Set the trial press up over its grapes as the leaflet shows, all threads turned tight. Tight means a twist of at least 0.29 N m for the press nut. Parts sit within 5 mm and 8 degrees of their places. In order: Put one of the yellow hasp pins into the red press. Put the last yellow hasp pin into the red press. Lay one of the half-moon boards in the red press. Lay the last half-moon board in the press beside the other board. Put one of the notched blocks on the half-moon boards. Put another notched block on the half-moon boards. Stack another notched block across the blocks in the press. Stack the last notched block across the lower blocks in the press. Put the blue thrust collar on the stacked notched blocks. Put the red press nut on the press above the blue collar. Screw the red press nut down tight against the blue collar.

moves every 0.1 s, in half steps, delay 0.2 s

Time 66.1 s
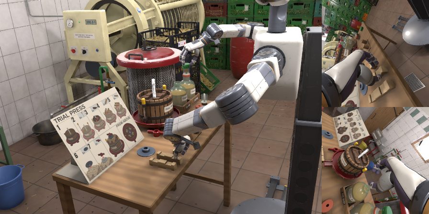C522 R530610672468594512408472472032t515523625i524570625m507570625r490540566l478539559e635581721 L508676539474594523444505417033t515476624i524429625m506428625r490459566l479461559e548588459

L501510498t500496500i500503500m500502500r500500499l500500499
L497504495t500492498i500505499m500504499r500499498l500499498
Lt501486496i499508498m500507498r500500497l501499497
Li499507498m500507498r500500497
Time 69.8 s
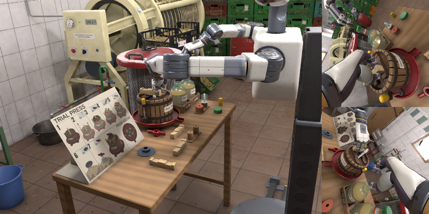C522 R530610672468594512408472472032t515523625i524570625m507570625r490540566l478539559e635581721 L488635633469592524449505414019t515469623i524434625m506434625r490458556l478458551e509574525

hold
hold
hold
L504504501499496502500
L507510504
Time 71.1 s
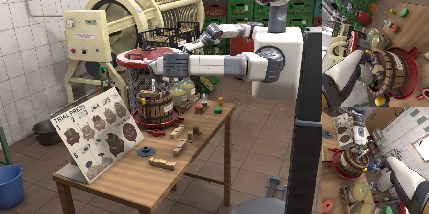C522 R530610672468594512408472472032t515523625i524570625m507570625r490540566l478539559e635581721 L489639634468592522451504413019t515469623i524434625m506434625r490458556l478458551e509574527

Lt501496499i500502499m500502499r500499500e500506500
Lt500501500i500499500m500499500r500501500
Lt500503500i500497500m500497500r500501500
Lt500503500i500496500m500496500
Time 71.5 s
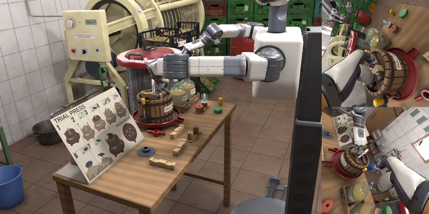C522 R530610672468594512408472472032t515523625i524570625m507570625r490540566l478539559e635581721 L489640634469593522451504413020t515469624i523434625m506434625r490457556l478458551e509575527

hold
Lt500502500i500499500m500499500
hold
Lt500503500r500501502l500501501
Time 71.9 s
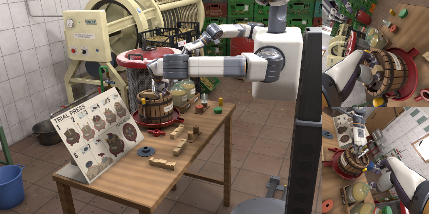C522 R530610672468594512408472472032t515523625i524570625m507570625r490540566l478539559e635581721 L489641634469593521451504413027t515472624i524430625m506430625r490458556l478458551e509575527

Lr500501504
Ll500501501
Lr500500503l500500501
Lm500499500r500500502l500500502
Lt500501500i500499500r500501503l501501505
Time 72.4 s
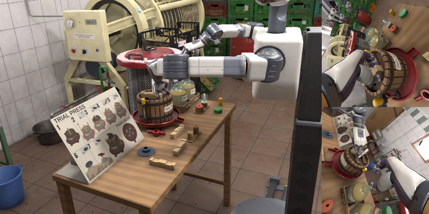C522 R530610672468594512408472472032t515523625i524570625m507570625r490540566l478539559e635581721 L489641634469593521451504413029t515475624i524430625m506431625r490459559l478459552e509575527

L500486500t500501500r500501503l500501504
L501462498t500501501r500501503l500500503
L502446486t500504501i500497500m501497500l500500502e504466485
L505450466r500499502l501501503
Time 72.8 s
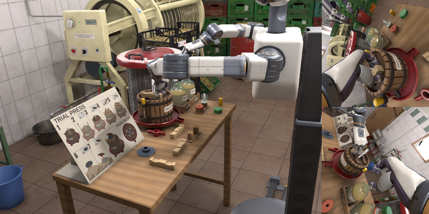C522 R530610672468594512408472472032t515523625i524570625m507570625r490540566l478539559e635581721 L489639634469593521451504413031t515476624i524430625m506430625r490460563l478460557e509575527

L509470438l501501502
L513492410
L514512394501500498500e520504400
L515526390e527508399
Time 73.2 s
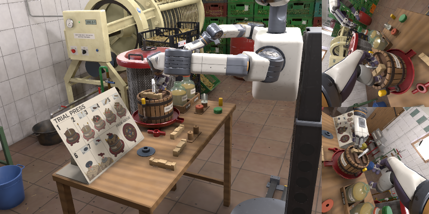C522 R530610673468594511408472472032t515523625i524570625m507570625r490540566l478539559e635581721 L490631627469593521451504413037t515479624i524427625m507427625r490460565l479461559e510569520

L515536390
L514540392499500498500
L512544393
L509548394e544532417
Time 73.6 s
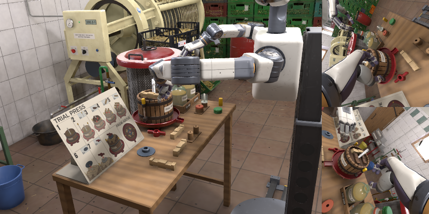C522 R530610672468594511408472472032t515523625i524570625m507570625r490540566l478539559e635581721 L494636603470593522452505413037t515479625i524427625m507427625r490460566l479461559e515571499

L509548394e549526422
L507548394499500498500e555526422
L507546396e558528429
L508546392e561524432
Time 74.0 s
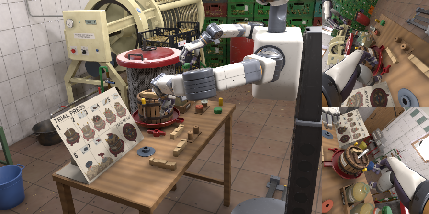C522 R530610672468594511408472472032t515523625i524570625m507570625r490540566l478539559e636581721 L495645581470593522452505413037t515479625i524427625m507427625r490460566l479461559e525578481

L508544392e563516439
L508544390499500498500
L507542394
L510542393
